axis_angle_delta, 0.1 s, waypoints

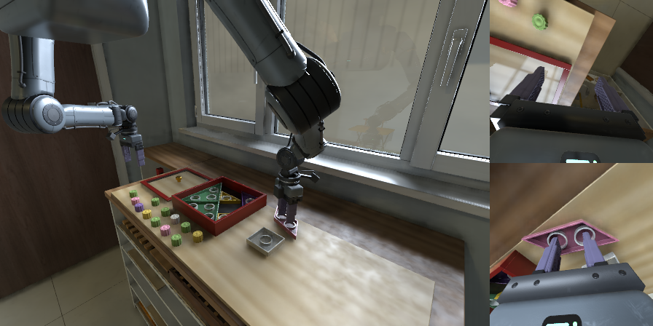R 377 -334 783, 0 0 -100, -58 -82 0, 42. L 270 360 870, 0 0 -100, 0 100 0, 94. Base. Camera -236 -567 1206, 79 51 -35, 55 -84 1

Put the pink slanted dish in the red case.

right position: 0.0 0.0 -1.5; rotation: -0.07 -0.17 -0.98 0.6
left position: 0.0 0.0 0.0
base: 0.0 0.0 0.0
